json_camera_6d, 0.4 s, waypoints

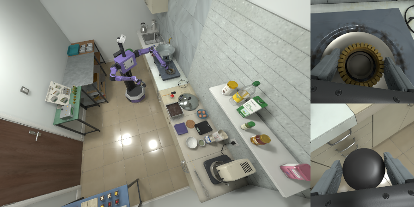R -201 -321 1832, 71 44 54, -16 86 -49, 83. L 303 -658 2040, 73 39 56, -8 87 -50, 86. Base. Camera 1553, -4 -50 -87
{"right": {"position": [-0.201, -0.321, 1.832], "rotation": [0.682, -0.261, -0.683, -0.160, 0.858, -0.488], "gripper": 0.083}, "left": {"position": [0.303, -0.658, 2.040], "rotation": [0.676, -0.319, -0.664, -0.078, 0.865, -0.495], "gripper": 0.086}, "base": [0.000, 0.000, 0.000]}

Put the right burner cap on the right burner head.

{"right": {"position": [-0.201, -0.321, 1.832], "rotation": [0.681, -0.262, -0.684, -0.160, 0.858, -0.488], "gripper": 0.077}, "left": {"position": [0.306, -0.653, 2.050], "rotation": [0.675, -0.320, -0.665, -0.078, 0.865, -0.495], "gripper": 0.079}, "base": [0.000, 0.000, 0.000]}
